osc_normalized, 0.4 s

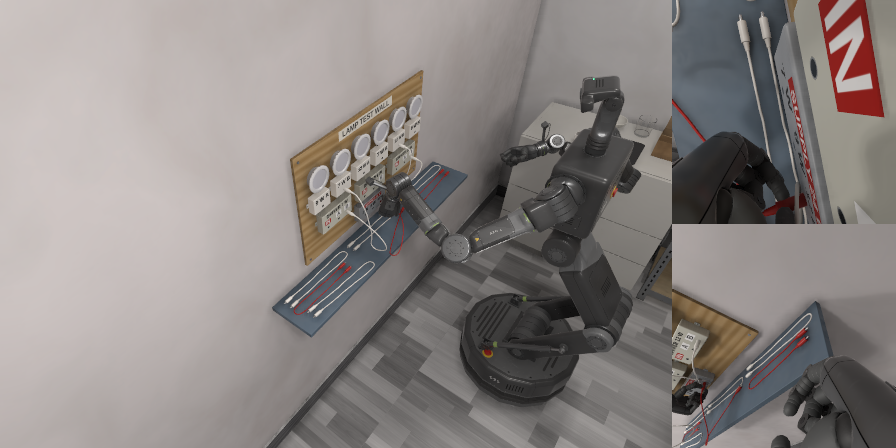R 317 -203 1007, 7 100 -6, 94 -8 -33, 9, tips 17 30 106, 18 64 107, 6 44 74, -10 41 66, -22 39 60. L 600 300 974, 50 -69 -53, 8 -57 82, 0, tips 16 -35 107, 19 -54 110, 7 -45 63, -11 -44 56, -22 -42 51. Base. Camera -179 1452 2149, 50 -54 -68, -77 -64 -5

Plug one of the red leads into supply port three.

[0.007, 0.000, -0.002, 0.000, 0.000, 0.000, 0.81, 0.000, 0.000, 0.000, 0.000, 0.000, 0.000, 0.000, 0.000, 0.000, 0.000, 0.000, 0.000, 0.000, 0.000, 0.000, -0.058, 0.001, -0.003, 0.000, 0.004, 0.000, 1.00, 0.000, 0.000, 0.000, 0.000, 0.000, 0.000, 0.000, 0.000, 0.000, 0.000, 0.000, 0.000, 0.000, 0.000, 0.000, 0.000, 0.000, 0.000]
